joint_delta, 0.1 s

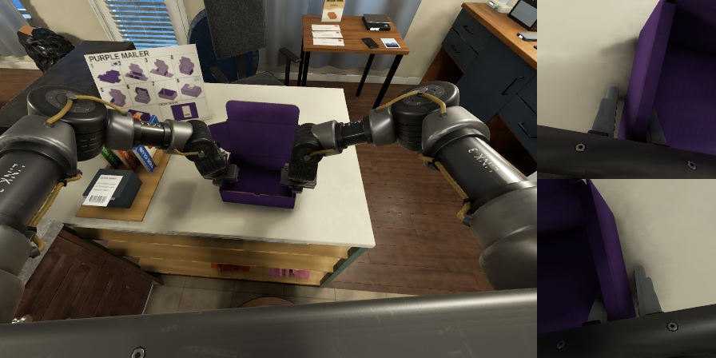R joints 81 13 -118 90 -58 -28 -3, 547 -126 18, 34 -4 -94, -18 -98 -2, 20. L joints 83 13 -123 84 -45 -20 -31, 588 119 18, 34 -7 -94, -18 -98 1, 21. Torso joints 796. Base. Camera 112 -5 681, 58 -3 -82, -6 -100 0

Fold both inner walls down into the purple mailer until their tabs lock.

R491489485501502448515499 L491498483509532451499499 T497 B500500500
